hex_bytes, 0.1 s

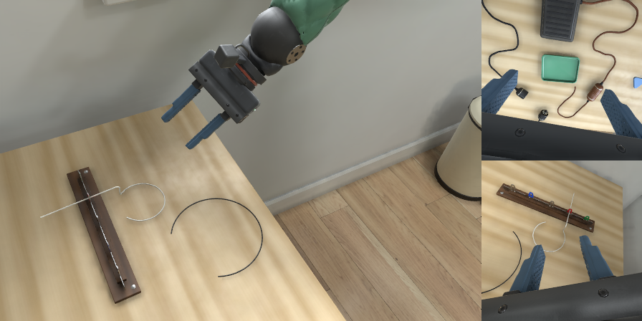R -61 504 520, -70 61 -38, -70 -46 55, 47. L 28 385 -108, 0 100 0, -40 0 92, 110. Camera 1416, 5 74 67, 100 -7 0

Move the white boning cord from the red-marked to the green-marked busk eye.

7C28168A57C385E94DA138057FA804800800800000
